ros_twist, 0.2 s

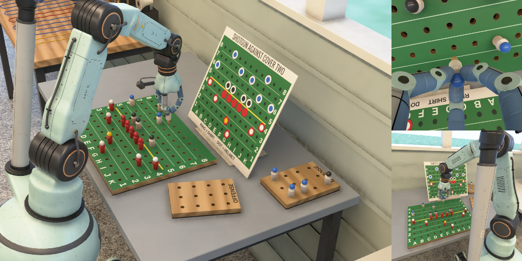R 384 210 121, 3 6 -100, 64 76 6, 9, tips 0 -12 145, 11 6 146, -11 6 145. Base. Camera -284 -1264 1092, 39 74 -55, 89 -46 1

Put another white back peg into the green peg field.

twist: {linear: {x: 0.001, y: 0.001, z: -0.134}, angular: {x: 0.07, y: -0.01, z: 0.01}}
gripper: {position: 0.021}
thumb: {thumb_x: 0.000, thumb_y: 0.000, thumb_z: 0.000}
index: {index_x: 0.000, index_y: 0.000, index_z: 0.000}
middle: {middle_x: 0.000, middle_y: 0.000, middle_z: 0.000}
cmd_vel: {linear: {x: 0.000, y: 0.000}, angular: {z: 0.00}}
